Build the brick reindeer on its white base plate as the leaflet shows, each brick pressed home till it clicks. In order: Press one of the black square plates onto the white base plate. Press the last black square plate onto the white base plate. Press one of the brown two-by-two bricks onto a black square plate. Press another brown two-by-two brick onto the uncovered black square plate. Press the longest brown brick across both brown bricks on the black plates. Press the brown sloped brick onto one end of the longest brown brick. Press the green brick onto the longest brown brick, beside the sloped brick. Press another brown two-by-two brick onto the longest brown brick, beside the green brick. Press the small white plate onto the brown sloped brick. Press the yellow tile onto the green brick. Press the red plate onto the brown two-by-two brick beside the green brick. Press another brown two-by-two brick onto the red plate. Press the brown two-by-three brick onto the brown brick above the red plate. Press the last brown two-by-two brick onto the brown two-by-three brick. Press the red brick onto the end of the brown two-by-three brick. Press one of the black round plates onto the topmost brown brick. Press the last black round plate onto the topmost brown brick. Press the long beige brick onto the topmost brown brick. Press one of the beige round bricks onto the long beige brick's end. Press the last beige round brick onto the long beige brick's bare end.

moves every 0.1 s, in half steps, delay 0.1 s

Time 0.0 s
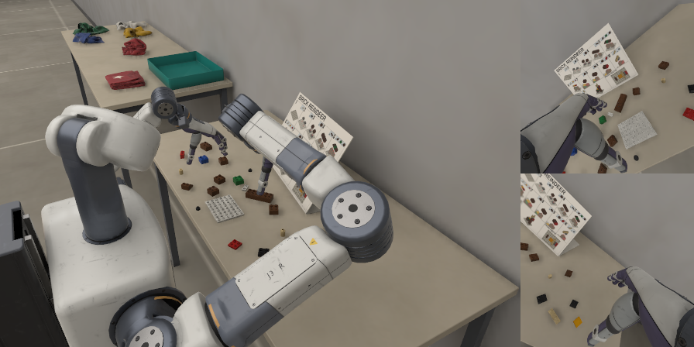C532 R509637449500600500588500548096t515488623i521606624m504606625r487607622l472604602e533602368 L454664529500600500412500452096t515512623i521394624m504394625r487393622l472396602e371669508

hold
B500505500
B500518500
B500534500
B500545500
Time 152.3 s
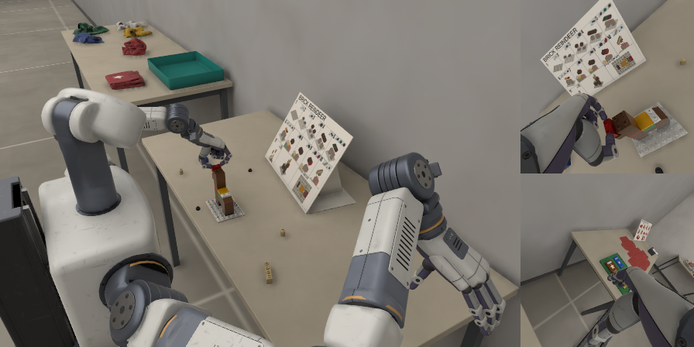C532 R572637362500600500581500441096t515488623i521606624m504606625r487607622l472604602e514614307 L457686549500600499410500456016t517475607i518433608m507455563r490457556l478458551e353633529

L501504497
L499506498
L500510500
L500512500
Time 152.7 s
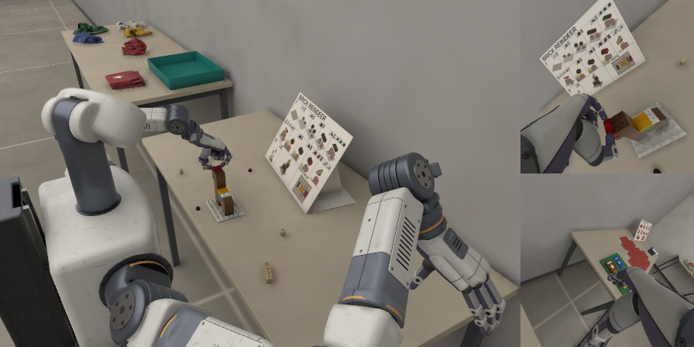C532 R572637362500600500581500441096t515488623i521606624m504606625r487607622l472604602e514614306 L458687548501600499410500456016t517475607i518433608m507455563r490457556l478458551e353633529

L500512500
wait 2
L500504500t500496498i500505498
L500500500t500501500i500501500
L500498500t500502500i500498500
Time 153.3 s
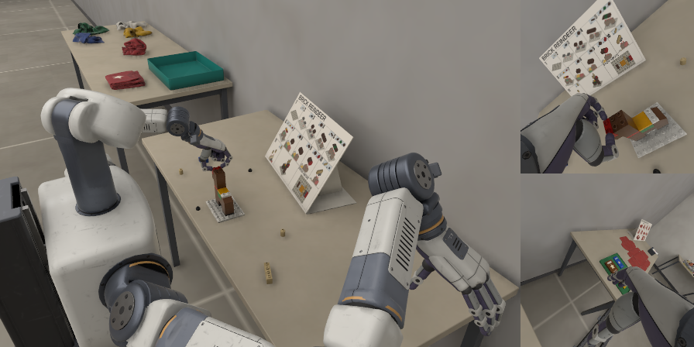C532 R572637362501600500581500441096t515488623i521606624m504606625r487607622l472604602e514614306 L458687548501600499410500456016t517475607i518433608m507455563r490457556l478458551e353633529

L500494500t500505501i500496500
L500484500t499505500i499492500m500501503r500501502l500501501
L501474502t499503499i499494499m500501507r500503503l501503503
L506468515i499497499m500502508r500502506l501502505
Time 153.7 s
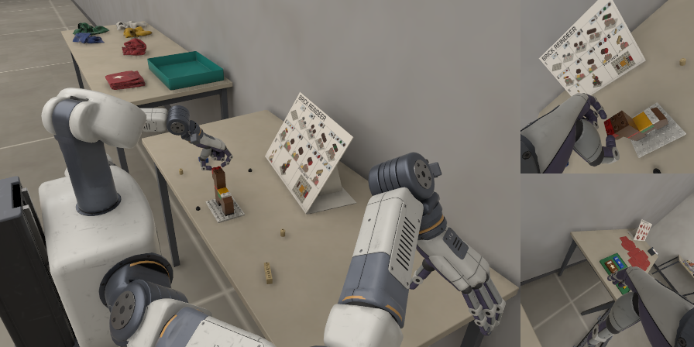C532 R572637362500600500581500441096t515488623i521606624m504606625r487607622l472604602e514614307 L458686548500600499410500456022t517479608i517429608m507455564r490457556l478459551e353633529

L516470532500502500500m500501507r500501504
L531494554500506500500r500500503l500500503
L541524572500508500500m499500503r500500502l500499503
L542546580501510502500r500500502l500500503
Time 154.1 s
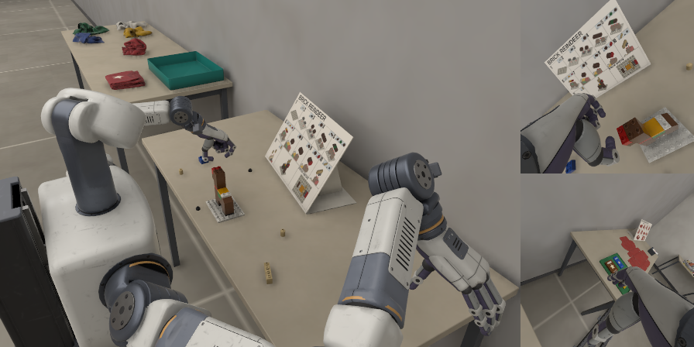C532 R572637362501600500581500441096t515488623i521606624m504606625r487607622l472604602e514614307 L461681554501600499409500458023t516480606i516426608m507457572r490460561l479461556e357636531

L541552578503510501500r500500502l500500502
L540554574502510499500r500500502l500500502
L540556574502510499500r500500502l500500501
L540558576502510499500r500500502e566540517
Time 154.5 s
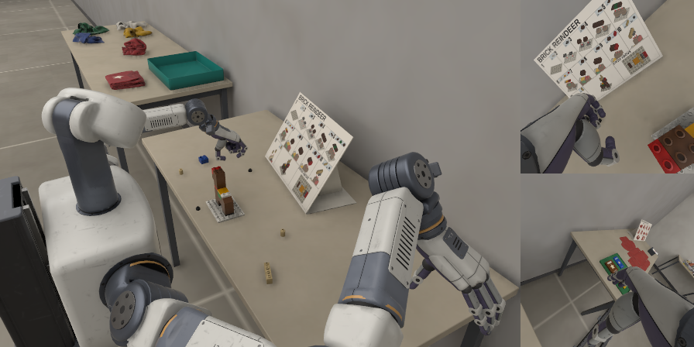C532 R572637362500600500581500441096t515488623i521606624m504606625r487607622l472604602e514614307 L470691570500600499407499465023t516480606i516426608m506457574r490460564l478461559e369646537

L540560576502508499500
L540558574502508499500
L538558571503508501500
L534552562
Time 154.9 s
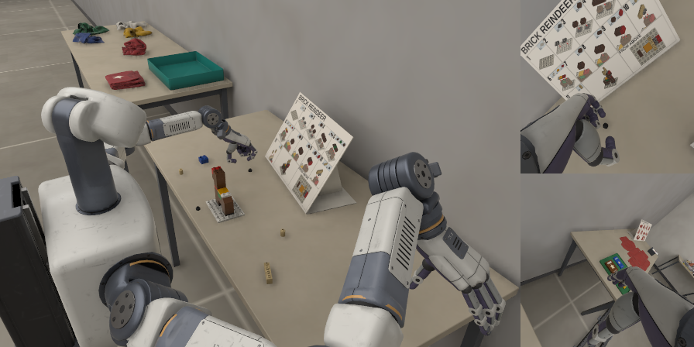C532 R572637362500600500581500441096t515488623i521606624m504606625r487607622l472604602e514613306 L478704586500600499404500471023t516480606i516426608m506457574r490460566l478461559e384655540

L527548551502504499500
L518538536
L511528519502500499500
L504518509
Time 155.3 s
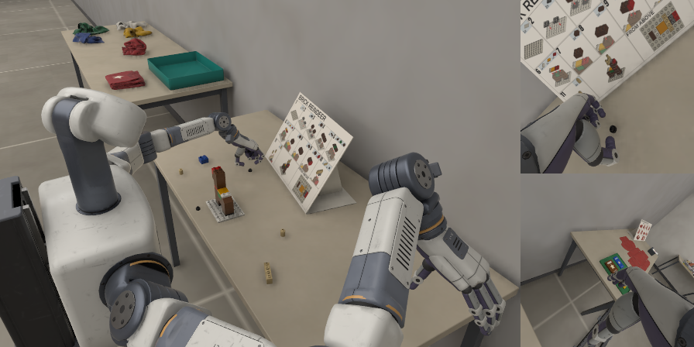C532 R572637362500600500581500441096t515488623i521606624m504606625r487607622l472604602e514613306 L484714597500600499403500474023t516480606i516426608m506457574r490460566l478461559e399661539

L502512504
hold
hold
L498500501
